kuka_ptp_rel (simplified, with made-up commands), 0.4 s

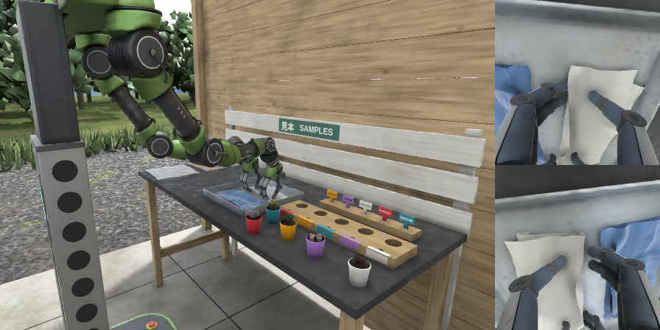R joints -15 31 60 -9 -61 -161, 666 -79 826, -16 1 -99, -99 4 16, 30, tips 0 -24 146, 12 23 147, -12 23 147. L joints -15 25 67 -12 -48 -163, 686 80 823, 8 0 -100, 100 -4 8, 30, tips 0 24 146, 12 -23 147, -12 -23 147. Torso joints 654. Base. Camera -211 -1118 1320, 57 78 -25, 81 -59 -1

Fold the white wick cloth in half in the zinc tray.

R: PTP_REL {A1 -1.16, A2 -6.79, A3 8.37, A4 -4.50, A5 7.23, A6 3.25}
R: GRIP(32.5)
L: PTP_REL {A1 0.00, A2 0.02, A3 -0.05, A4 0.00, A5 0.02, A6 0.00}
L: GRIP(31.6)
L: SET_index({index_x 0.0, index_y -1.1, index_z -0.1})
L: SET_middle({middle_x 0.0, middle_y -1.1, middle_z -0.4})
